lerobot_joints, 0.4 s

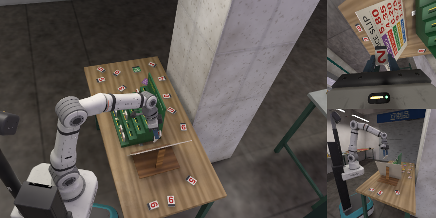R joints 48 7 108 -21 58 41, 325 -394 345, -13 -30 -94, 97 17 -19, 37. Torso joints 478. Base. Camera -536 -404 1572, 64 0 -77, 13 -99 11
{"j1.pos": 48.1, "j2.pos": 7.4, "j3.pos": 108.0, "j4.pos": -20.6, "j5.pos": 58.0, "j6.pos": 40.6, "grip.pos": 33, "t1.pos": 477.9, "forward.pos": 0.0, "left.pos": 0.0, "turn_left.pos": 0.0}

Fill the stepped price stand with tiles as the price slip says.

{"j1.pos": 30.9, "j2.pos": 7.6, "j3.pos": 120.4, "j4.pos": -40.6, "j5.pos": 42.6, "j6.pos": 72.0, "grip.pos": 24, "t1.pos": 478.0, "forward.pos": 0.0, "left.pos": 0.0, "turn_left.pos": 0.0}
